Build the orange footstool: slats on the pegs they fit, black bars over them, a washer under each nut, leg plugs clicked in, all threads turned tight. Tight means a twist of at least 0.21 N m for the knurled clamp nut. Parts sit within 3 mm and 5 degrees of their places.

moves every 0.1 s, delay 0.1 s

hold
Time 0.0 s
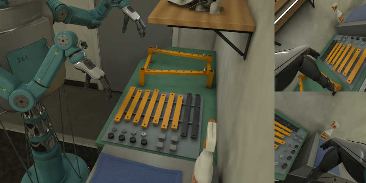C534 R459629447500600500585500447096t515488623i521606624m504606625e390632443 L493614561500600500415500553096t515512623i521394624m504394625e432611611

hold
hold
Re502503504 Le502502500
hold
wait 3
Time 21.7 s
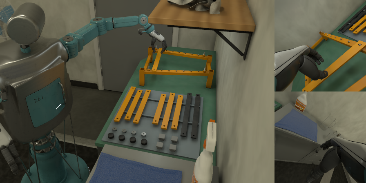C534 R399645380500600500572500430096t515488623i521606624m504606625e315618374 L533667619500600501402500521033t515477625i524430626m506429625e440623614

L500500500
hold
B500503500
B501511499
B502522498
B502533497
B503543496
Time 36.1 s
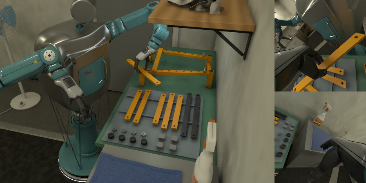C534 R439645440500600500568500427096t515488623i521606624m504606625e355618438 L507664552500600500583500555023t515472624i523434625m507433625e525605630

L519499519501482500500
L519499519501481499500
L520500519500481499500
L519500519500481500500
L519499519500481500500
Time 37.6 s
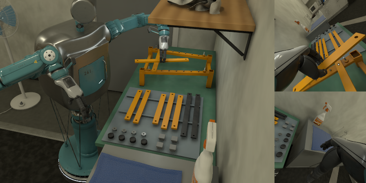C534 R440645440500600500568500427096t515488623i521606624m504606625e355618438 L537664584500600500488500599023t515472624i523434625m507433625e500632667

L515499519500481499500
L513499519501481499500
L511500519501481500500
L509499518500481500500t503477493i499512497m499511496
L506499518500481500500
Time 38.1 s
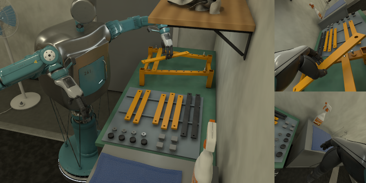C534 R440645440500600500568500427096t515488623i521606624m504606625e355618438 L544663594500600500453500588023t515472624i524434625m507433625e493637670

L503499517500481500500e487514504
L501499517500481500500
L500499516500481499500
L499500517501481500500
L499500517501481500500
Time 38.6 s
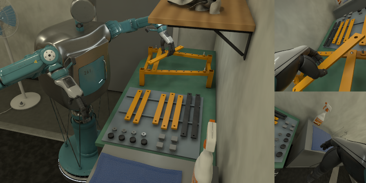C534 R440645440500600500568500427096t515488623i521606624m504606625e355618438 L545663604500600500425500566023t516472624i524433626m506433625e486643672

L500499516500481500500
L499499516500482500500
L499499515500483500500e493507501
L499500509500489500500
hold
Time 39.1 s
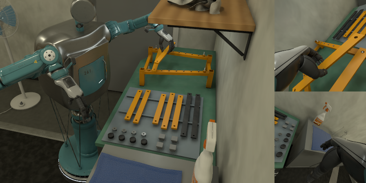C534 R439645440500600500568500427096t515488623i521606624m504606625e355618438 L544663611500600500409500541023t516472624i524433626m506433625e481646673

L500499500
hold
L500499501500499500500
L500500506500493500500
L499501511500486500500
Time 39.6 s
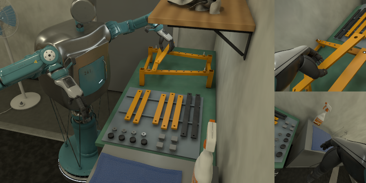C534 R440645440500600500568500427096t515488623i521606624m504606625e355618438 L544663613500600500407500536023t516472624i524433626m506433625e481646673

L499509512500486500500
L499518509500490500500
L499522505500495500500e489508500
L500521502500498500500e491508500
L500516500
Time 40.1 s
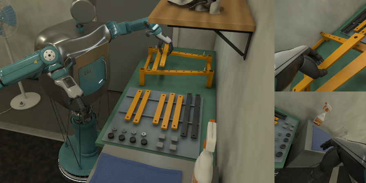C534 R440645440500600500568500427096t515488623i521606624m504606625e355618438 L544672617500600500402500521023t516472624i524433626m506433625e475649674

L500511500
L500506500
L500503500
L500502499
hold
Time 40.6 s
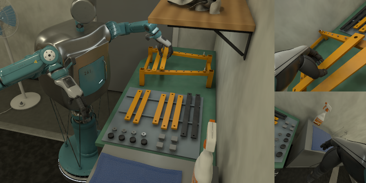C534 R440645440500600500568500427096t515488623i521606624m504606625e355618438 L544676616500600500402500521023t516472624i524433626m506433625e474649674

L500500500
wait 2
L500501500
L499502500
L499503500499501500500
L499503500
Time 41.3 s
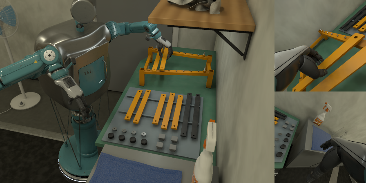C534 R440645440500600500568500427096t515488623i521606624m504606625e355618438 L544677616500600499402500522023t516472624i524433626m506433625e473649674

L500504500
L500505500
L500505500
L500504500
L500502500
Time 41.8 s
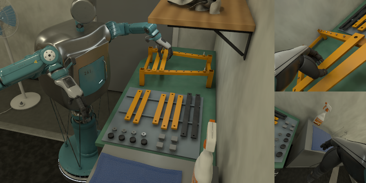C534 R440645440500600500568500427096t515488623i521606624m504606625e355618438 L544679616500600499402500522023t516472624i524433626m506433625e472650674

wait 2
L500500500t501483495i499510498m500508498
Lt500494498i500503499m500503499
Lt500501500i500499500m500499500
Lt500501500i500499500m500499500
Lt500501500i500498500m500498500
Lt500502500i500497500m500498500
Lt500503500i500497500m500497500
Lt500503500
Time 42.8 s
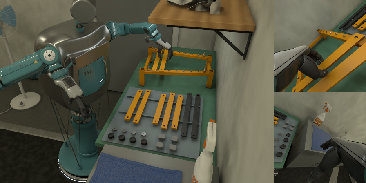C534 R440645440500600500568500427096t515488623i521606624m504606625e355618438 L544679616500600499402500522029t516474624i525430626m506431625e472650674

Lt500503500m500500499
Lt500503500m500501500
Lt500504500
hold
L500498500t500505501i500499500
L499493501e501502499
L499486500e504501499
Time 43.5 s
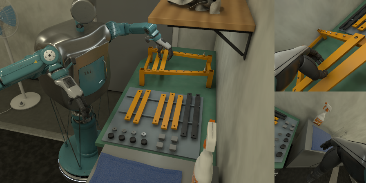C534 R440645440500600500568500427096t515488623i521606624m504606625e355618438 L544679616500600499402500522032t516476624i525428626m506430625e472650674

L500478497t500504500e511495499
L501472492t500501500m500499500e519490498
L501477481t500498500i499501500e526486497
L502486468e533481495
L503493457e542473489
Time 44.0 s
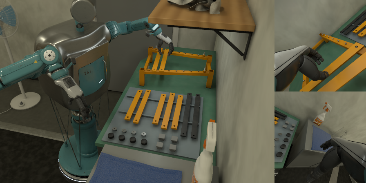C534 R439645440500600500568500427096t515488623i521606624m504606625e355618438 L544668611500600499402500522035t516479625i524428626m506429625e483644673

L502496451500501500500t499499500
L500498448
L499499446
L498499445500501500500
L497498445
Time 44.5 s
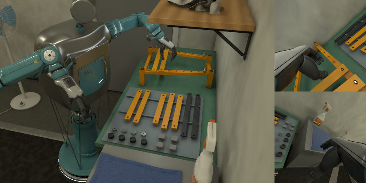C534 R440645440500600500568500427096t515488623i521606624m504606625e355618438 L545666584500600500403500523034t515478625i524429626m506429625e509623659

L497500446e537461451
L497502446500501500500
L497508447
L496515448
L497519449499501500500
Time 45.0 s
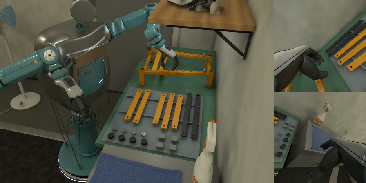C534 R439645440500600500568500427096t515488623i521606624m504606625e355618438 L543668555500600501403500524034t515478625i524429626m506429625e526607630

L497521450e514496444
L497522451
L498521451500501499500
L498520451
L498520453499501500500
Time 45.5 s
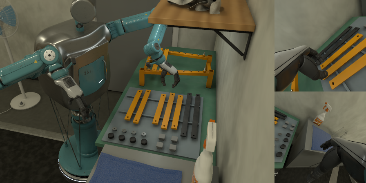C534 R440645440500600500568500427096t515488623i521606624m504606625e355618438 L542680528500600501403500525034t515478625i524429626m506429625e531609599

L498522461e497512459
L499525471
L500524483
L500522493
L500516498
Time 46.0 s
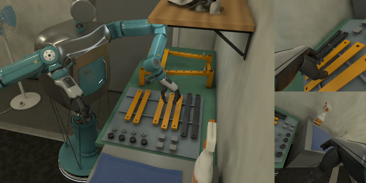C534 R440645440500600500568500427096t515488623i521606624m504606625e355618438 L541692511500600500403500526034t515478625i524429626m506429625e530617584

L500510500
L500506501
hold
L501501500
L500501500
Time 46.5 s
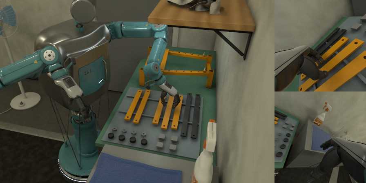C534 R440645440500600500568500427096t515488623i521606624m504606625e355618438 L541696511500600500403500526034t515478625i524429626m506429625e530619584

hold
hold
hold
L500506500500501500500
L500511500
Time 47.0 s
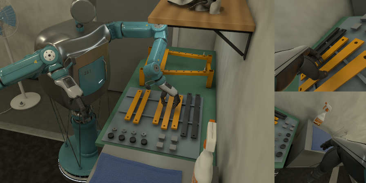C534 R439645440500600500568500427096t515488623i521606624m504606625e355618438 L541697511500600500404500526034t515478625i524429626m506429625e531619584

L500512500
L500509500
L500506500
L500504500
Lm500499500
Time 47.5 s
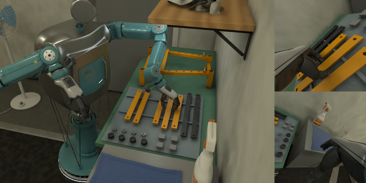C534 R439645440500600500568500427096t515488623i521606624m504606625e355618438 L541701511500600500404500527033t515478625i524429626m506430625e531622583

hold
Lt500496500i500504500m500501501
Lt500494500i500507500m500503501
L500502500t500494500m500504501
Lt500497499i500507499m500505500
Lt501493498i500504498m500502499
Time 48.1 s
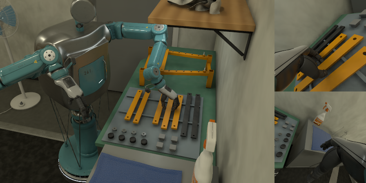C534 R439645440500600500568500427096t515488623i521606624m504606625e355618438 L541702511500600500404500527026t515475625i524434626m506434626e531622583

Lt501484496i499507498m500505498
Lt502475492i498510496m499508496
Lt502475492i498512497m499509496
Li498513496m499510496
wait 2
L500491500e500492501
L500481500e500485504
L501468500e499479505
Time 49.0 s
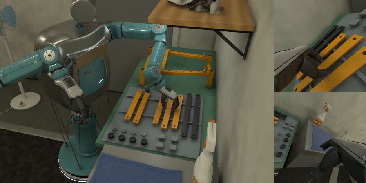C534 R440645440500600500568500427096t515488623i521606624m504606625e355618438 L541700511500600500404500527023t515472624i523434625m506434625e530620584

L500458500
L500451500
L500449500
L500451502e496474510
L501457506e496476511
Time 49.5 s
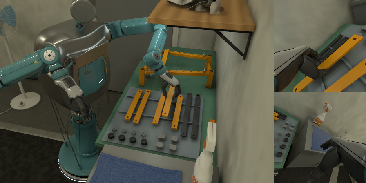C534 R440645440500600500568500427096t515488623i521606624m504606625e355618438 L541679511500600500404500527023t515472624i523434625m506434625e530609588

L502469517e498483520
L504482530e501490531
L507492542500499500500
L508496549
L507499553501499500500
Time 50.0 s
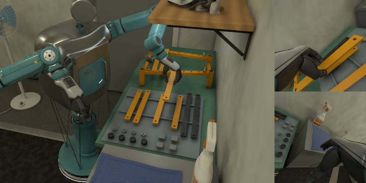C534 R440645440500600500568500427096t515488623i521606624m504606625e355618438 L543664526500600499403500526023t515472624i523434625m506434625e529602608

L507499553501499500500
L508500554e490510557
L508499554500499500500e485512556
L507499554e481517554
L508499554501499501500e477522553
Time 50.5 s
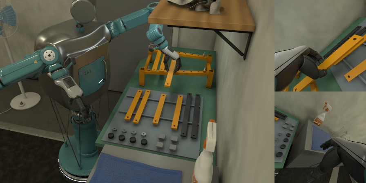C534 R439645440500600500568500427096t515488623i521606624m504606625e355618438 L547664555500600499403501525023t515472624i523434625m506434625e523609638

L508499555e472526551
L508500555501498500500
L508499554
L508499554
L507499554500499500500
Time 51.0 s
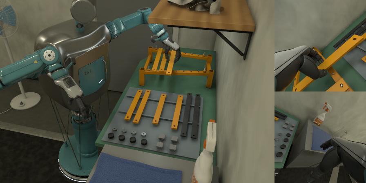C534 R440645440500600500568500427096t515488623i521606624m504606625e355618438 L551663585500600500403500523023t515472624i523434625m506434625e505626663

L507499553
L507500548501499500500
L506502541e474523511
L505510530e479520507
L504519521500499500500e482515505
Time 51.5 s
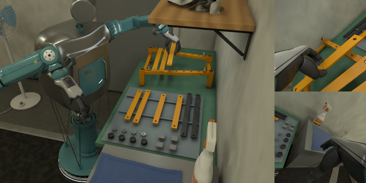C534 R439645440500600500568500427096t515488623i521606624m504606625e355618438 L554664610500600500402500521023t515472624i523434625m506434625e488641671

L502522511e487510503
L500521504
L500515500
L499510499
L500505499
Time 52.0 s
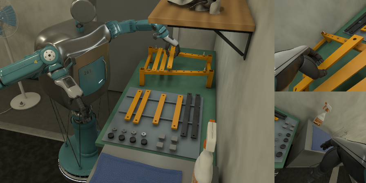C534 R440645440500600500568500427096t515488623i521606624m504606625e355618438 L555674614500600500402500521023t515472624i523434625m506434625e484644673

L500503500
hold
hold
hold
L500501500
L500503500499500500500
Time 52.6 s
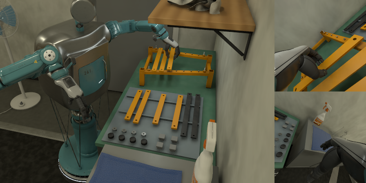C534 R440645440500600500568500427096t515488623i521606624m504606625e355618438 L555676614500600500402500521023t515472624i523434625m506434625e484644673

L500504500
L500504500
L500504500
L500504500
L500504500
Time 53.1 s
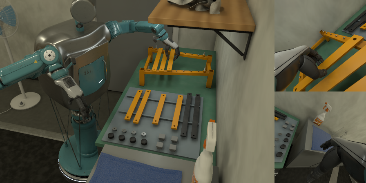C534 R440645440500600500568500427096t515488623i521606624m504606625e355618438 L555678614500600499402500521023t515472624i523434625m506434625e483644673

L500504500
hold
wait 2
L499500500t501488497i499507498m500505498
Lt499500500i500501500m500501500
L500500500t500501500i500499500m500499500
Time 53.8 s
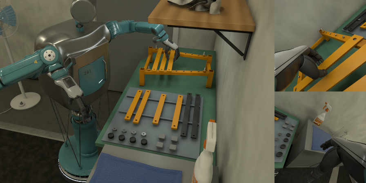C534 R440645440500600500568500427096t515488623i521606624m504606625e355618438 L555679614500600499402500521024t515473624i523434626m506434625e482644673

Lt500501500i500498500m500498500
Lt500501500i500498500m500498500
Lt500502500i500497500m500497500
Lt500503500
Lm500499500
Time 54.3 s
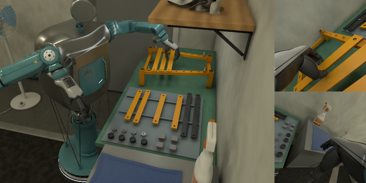C534 R440645440500600500568500427096t515488623i521606624m504606625e355618438 L555679614500600499402500521030t514476624i524430626m506430625e482644673

Lt500503500
Lm500501500
Lt501503500
hold
L499496500t501504500i500499500m500499500
L499490500m500499500
L499482498t500504500
L499473495e509497498
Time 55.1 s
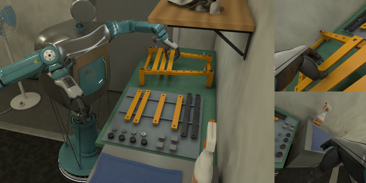C534 R440645440500600500568500427096t515488623i521606624m504606625e355618438 L555678614500600499402500521034t515478624i524429626m506430625e483644673

L496473486t500499500e515494496
L491481474500501500500m500499500
L487490463
L485496455t500499500
L484499451
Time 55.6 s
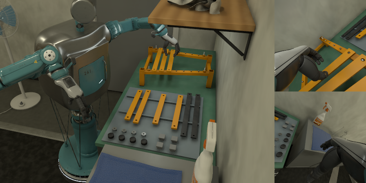C534 R439645440500600500568500427096t515488623i521606624m504606625e355618438 L551666601501600499402501521035t515479624i524429626m506429625e495635669

L483499449500501500500
L482498448
L481498448499501501500e538462462
L480499449499501501500e536461455
L478499451500501500500e532462450
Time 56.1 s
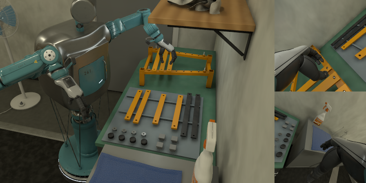C534 R440645440500600500568500427096t515488623i521606624m504606625e355618438 L541666573500600499403500523034t515478624i524429626m506429625e516615651

L474503452e528466443
L472508454500501500500
L471514457
L470519459500501500500
L470522461e511496435
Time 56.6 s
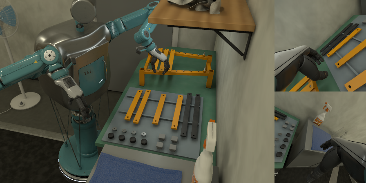C534 R439645440500600500568500427096t515488623i521606624m504606625e355618438 L527670549501600500403500524034t515478624i524429626m506429625e529604617

L470523461499501501500e505501436
L470523461e501507437
L471523462500501500500e496513438
L474523466500501500500e493516446
L479524472499501500500e492516458
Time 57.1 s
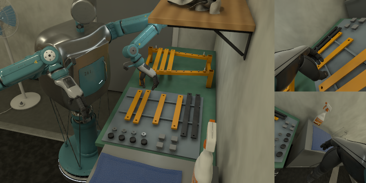C534 R440644440500600500568500427096t515488623i521606624m504606625e355618438 L511683528500600501403500525034t515478624i524429626m506429625e528608584

L485526482
L493524490
L498520496
L499513499
L500508500
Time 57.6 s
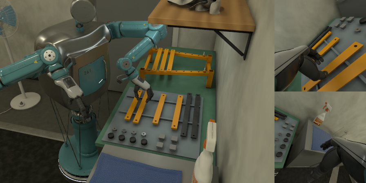C534 R440645440500600500568500427096t515488623i521606624m504606625e355618438 L506695521500600500403500526034t515478624i524429626m506429625e527616574

L500504500
L500502500
L500501501
hold
hold
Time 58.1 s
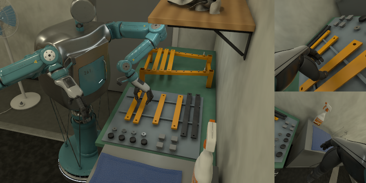C534 R439645440500600500568500427096t515488623i521606624m504606625e355618438 L505696521500600500403500526034t515478624i524429626m506429625e527617574

hold
L500506500
L500512500500501500500
L500512501
L500509500
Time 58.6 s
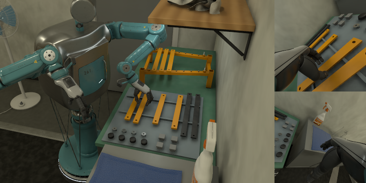C534 R440645440500600500568500427096t515488623i521606624m504606625e355618438 L505700521500600500404500527034t515478624i524429626m506429625e527619574

L500506500
L500504500
hold
hold
Lt500498500i500504499m500502500
Lt500496500i500506499m500504500
